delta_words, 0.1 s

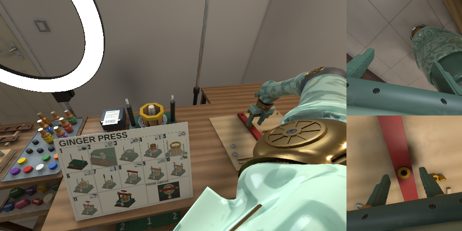R 444 548 554, 0 100 1, 99 -1 17, 56. L -310 642 -250, 1 100 0, 70 0 71, 110. Base. Head -45 41. Camera 1423, 0 66 75, 100 0 0

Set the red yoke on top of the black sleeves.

R left 1 down 17 tipaway 0 B500500500
